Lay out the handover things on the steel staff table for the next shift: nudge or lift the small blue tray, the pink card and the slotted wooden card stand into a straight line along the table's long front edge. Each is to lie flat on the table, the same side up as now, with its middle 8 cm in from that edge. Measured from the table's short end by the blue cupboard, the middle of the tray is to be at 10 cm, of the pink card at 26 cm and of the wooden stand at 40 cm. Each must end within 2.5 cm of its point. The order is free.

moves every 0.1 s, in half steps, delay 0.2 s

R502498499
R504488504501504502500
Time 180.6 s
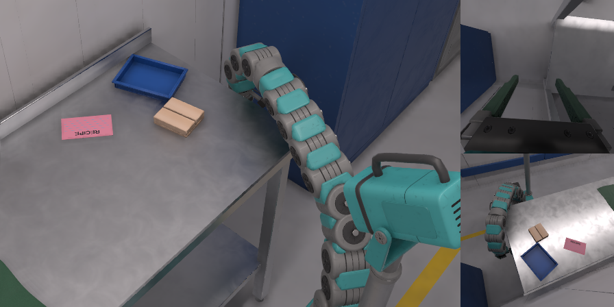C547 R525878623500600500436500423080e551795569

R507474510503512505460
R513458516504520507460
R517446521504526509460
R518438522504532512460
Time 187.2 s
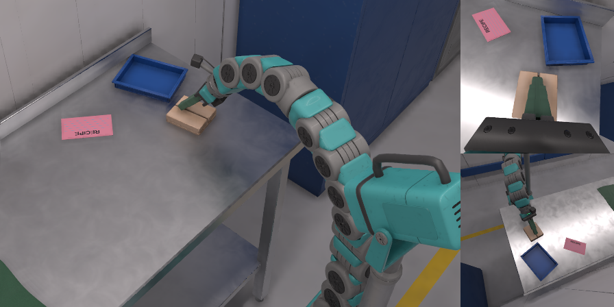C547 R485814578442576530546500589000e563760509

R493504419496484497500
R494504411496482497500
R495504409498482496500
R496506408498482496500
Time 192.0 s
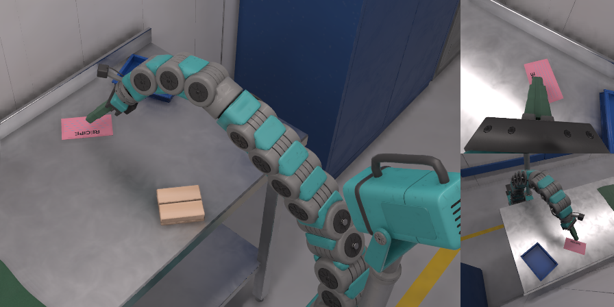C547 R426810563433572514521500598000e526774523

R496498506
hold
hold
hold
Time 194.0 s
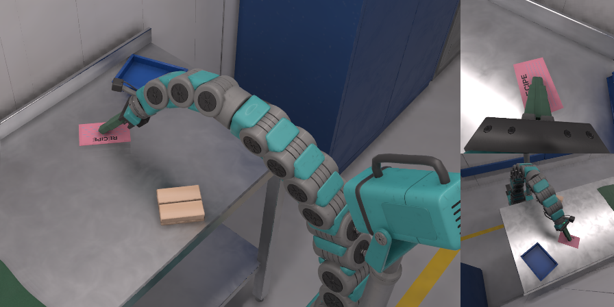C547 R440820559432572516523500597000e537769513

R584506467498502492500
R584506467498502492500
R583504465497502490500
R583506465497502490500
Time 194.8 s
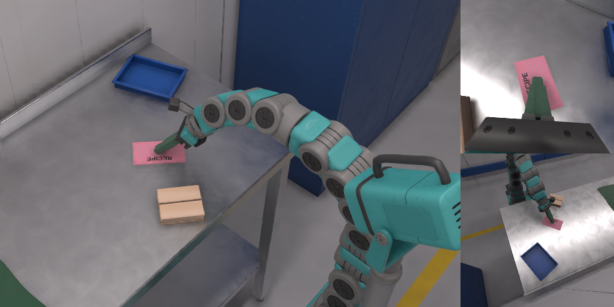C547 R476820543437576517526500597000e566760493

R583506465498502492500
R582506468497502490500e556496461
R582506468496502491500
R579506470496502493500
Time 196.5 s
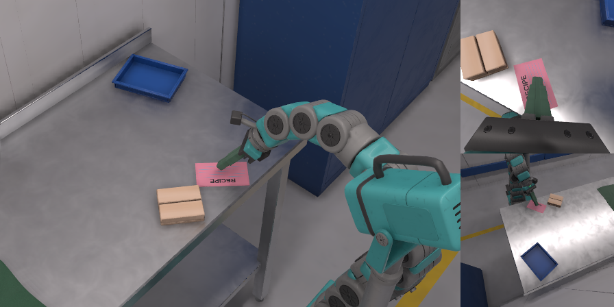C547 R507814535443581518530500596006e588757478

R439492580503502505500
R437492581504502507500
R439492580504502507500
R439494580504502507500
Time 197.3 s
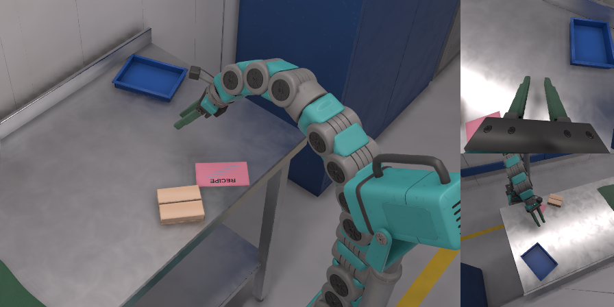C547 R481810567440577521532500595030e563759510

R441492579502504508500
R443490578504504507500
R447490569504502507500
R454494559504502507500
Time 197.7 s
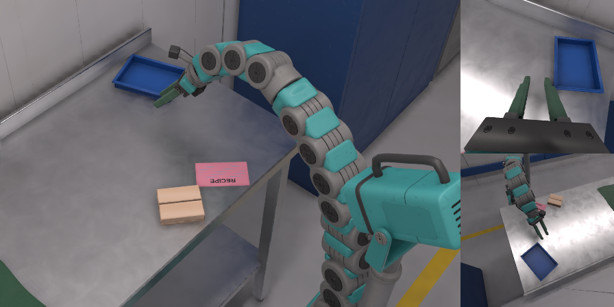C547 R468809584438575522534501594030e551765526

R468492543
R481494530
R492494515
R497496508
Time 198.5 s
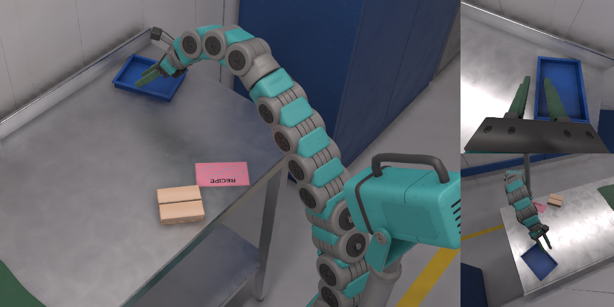C547 R458808596435572524535500594030e545770537

hold
hold
R498512505
R495526512
R496534509
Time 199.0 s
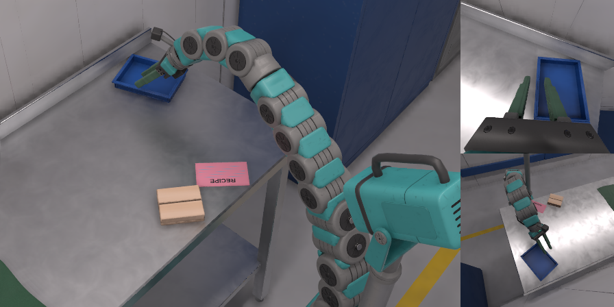C547 R457808597435572524535500594030e544771537

R498534505500500500470
R499528503
R502522499
hold
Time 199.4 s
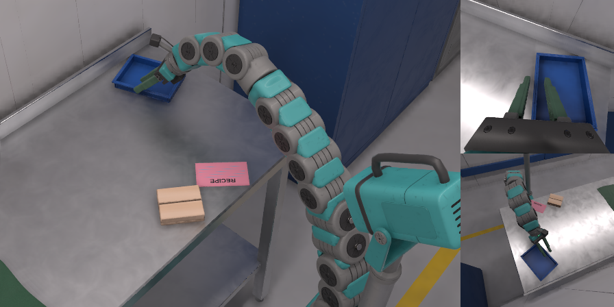C547 R456817599435572524535500594030e544773538

R502500499
hold
hold
hold
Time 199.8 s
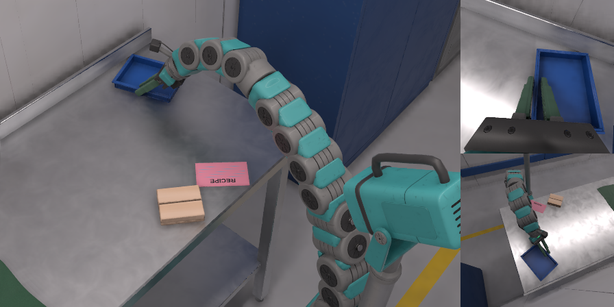C547 R456818599435573524535500594004e544773537

hold
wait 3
R500496500
hold
hold
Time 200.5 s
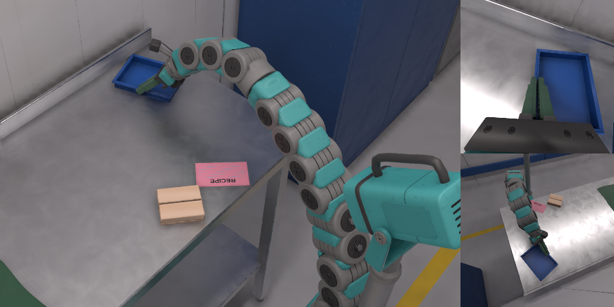C547 R456818599435573524535500594004e543773538

hold
R505482497
R509468496
R513470491
R515480490
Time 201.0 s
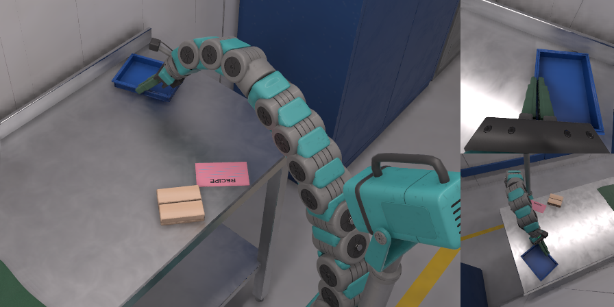C547 R456816598435572524535500594004e544772537

R510486493
hold
hold
hold
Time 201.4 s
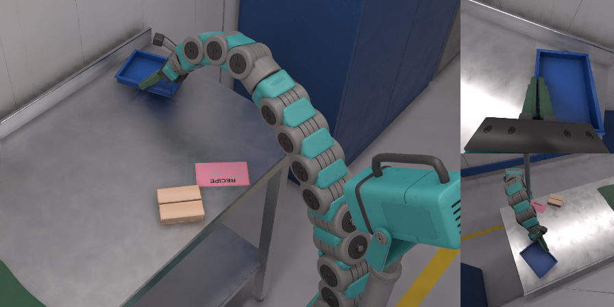C547 R459812597436573524535500594004e545770536

R521496487500502500500
R538498474500504500500
R559496457500506500500
R571498449499508498500
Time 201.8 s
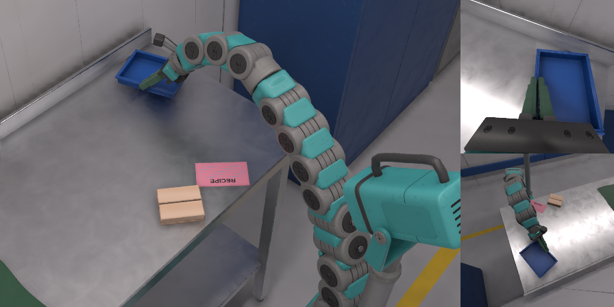C547 R462812594435572525536500593004e549768532

R580494445501510497500
R585498442500510496500
R587498441498510496500
R587498441498508496500e567484428
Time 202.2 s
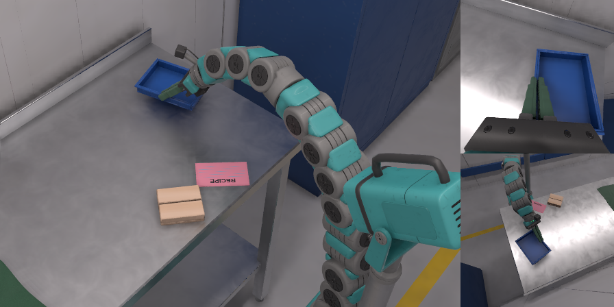C547 R479812582437571530543500590004e563761514

R586498439498508496500
R584498440499510498500
R587498441499510498500
R587494441499510498500
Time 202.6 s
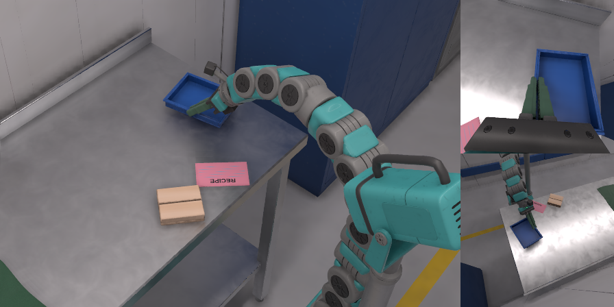C547 R496813570439572533548500588004e579759496

R587496441498510496500e567500428
R583498443498510496500e568504435
R574510452499508498500e554510437
R561518461499506498500e546512450
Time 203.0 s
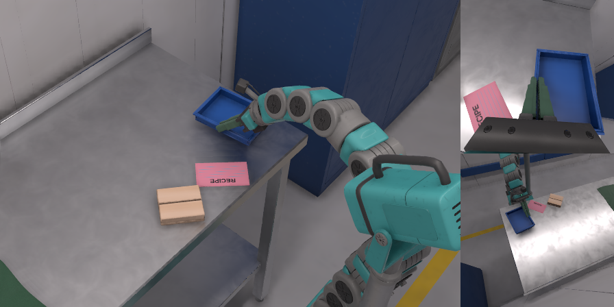C547 R514812556442572538554500584004e594759479

R538526474
R520524490
R508516498
hold
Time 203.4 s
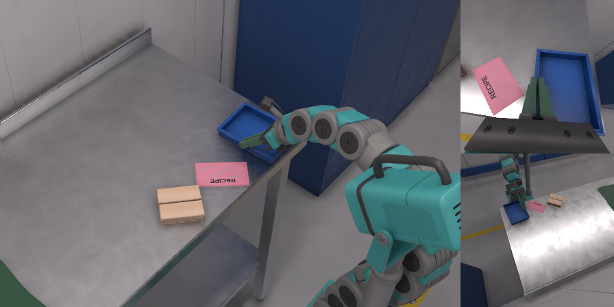C547 R526817548443572540557500582004e602762472

hold
hold
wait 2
R500502504
hold
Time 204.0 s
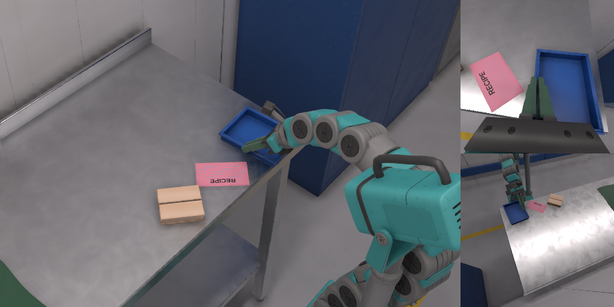C547 R526818548444572540558500582004e602762472

hold
hold
R501502502500500500521
hold
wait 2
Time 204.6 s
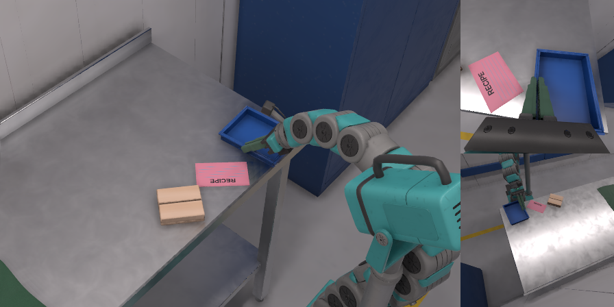C547 R526818548444572540558500582004e602762472

hold
hold
R499490503
R499474503
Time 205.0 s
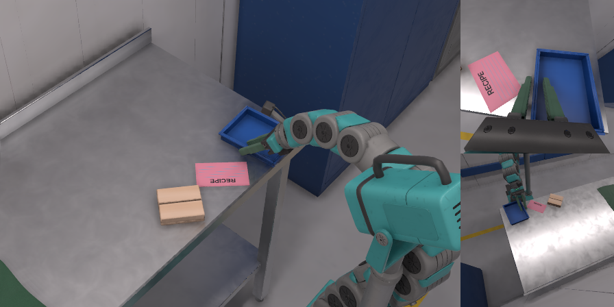C547 R526819548444572540558500582025e602762472

R502456499
R507438496
R517428489498500501540e515484490
R529428481498500501540e530486489
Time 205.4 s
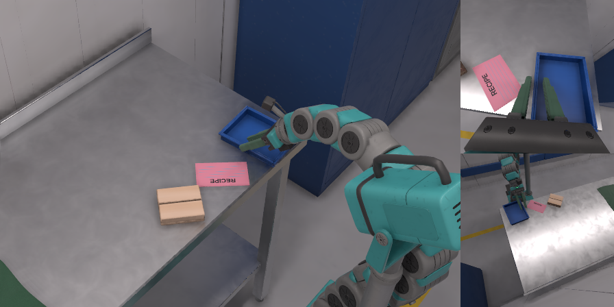C547 R527809548444573540558499582025e601760470

R534432479500500500540
R532442479500500500540
R526456485500500500540
R518472491498500501540
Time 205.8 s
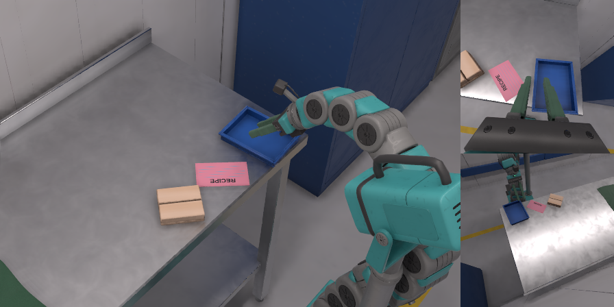C547 R534794543444573540558500582040e606757466

R511482495
hold
hold
hold
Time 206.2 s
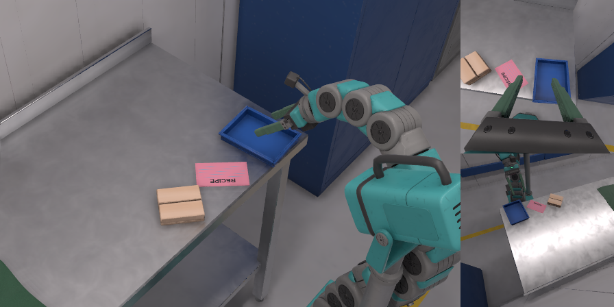C547 R536790541444573540558500582071e608756465

hold
hold
hold
hold
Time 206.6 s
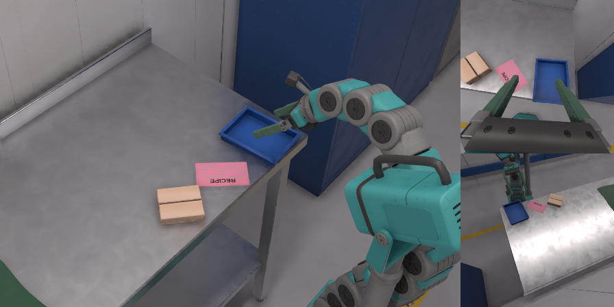C547 R536790541444573540558500582080e608756465

hold
hold
hold
hold
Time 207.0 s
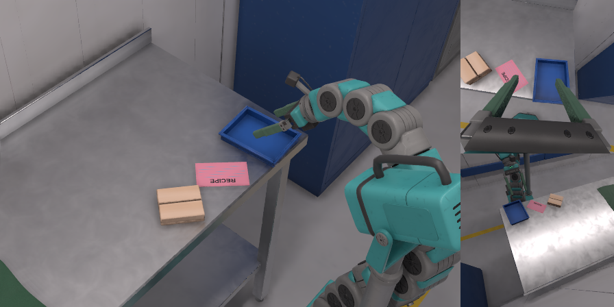C547 R536790541444573540558500582080e608756465

hold
hold
hold
hold
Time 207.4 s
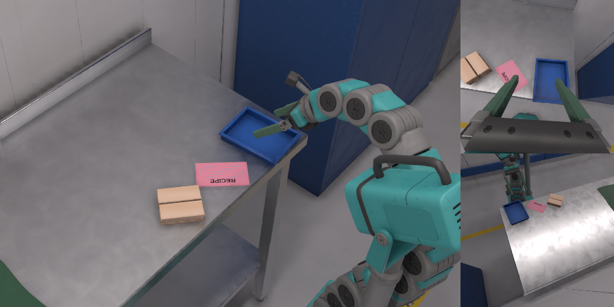C547 R536790541444573540558500582080e608756465

done
